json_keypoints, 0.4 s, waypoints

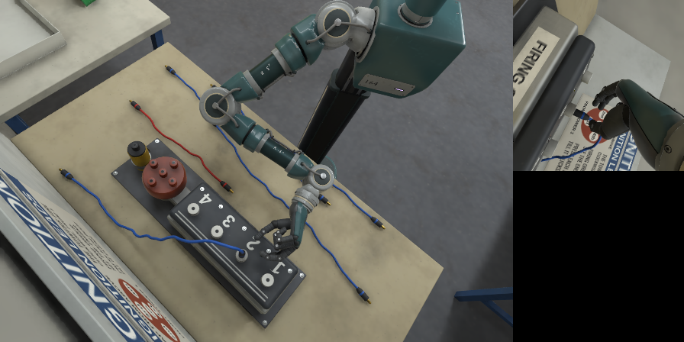R 560 -208 172, 51 -83 -20, 85 52 4, 27, tips 14 26 124, 24 68 125, 8 68 125, -10 41 62, -22 40 56. Base. Camera 727 -279 930, -43 2 -90, -21 97 12
{"arm": {"points": [498.3, -108.1, 195.6, 540.2, -220.2, 171.0, 579.9, -196.1, 172.8], "thumb": [14.3, 26.3, 124.1], "index": [24.2, 67.6, 125.3], "middle": [7.5, 68.1, 125.5], "ring": [-9.8, 40.6, 62.2], "little": [-21.8, 39.8, 55.9]}, "base": [0.0, 0.0, 0.000]}

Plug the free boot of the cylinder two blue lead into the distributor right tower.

{"arm": {"points": [502.6, -97.0, 265.1, 523.6, -194.5, 194.2, 567.9, -178.8, 201.7], "thumb": [14.8, 25.7, 124.2], "index": [23.6, 68.0, 125.2], "middle": [6.6, 67.7, 125.8], "ring": [-9.8, 40.1, 64.6], "little": [-21.5, 39.7, 57.9]}, "base": [-0.1, 0.2, 0.000]}
